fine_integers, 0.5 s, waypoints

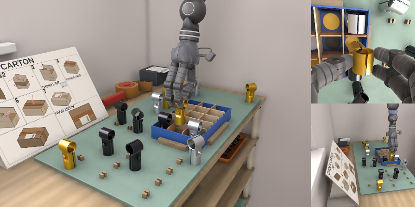R 288 -728 154, 23 3 -97, 97 11 23, 28, tips 0 -25 176, 15 25 178, -15 25 178. Base. Camera 949 -264 470, -70 -60 -38, -65 76 -1
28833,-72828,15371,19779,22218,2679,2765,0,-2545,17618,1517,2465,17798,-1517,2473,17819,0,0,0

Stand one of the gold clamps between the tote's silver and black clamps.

28833,-72975,13430,19721,22172,2667,1292,0,-1278,17166,1517,1449,17467,-1517,1363,17505,-4,-2,0
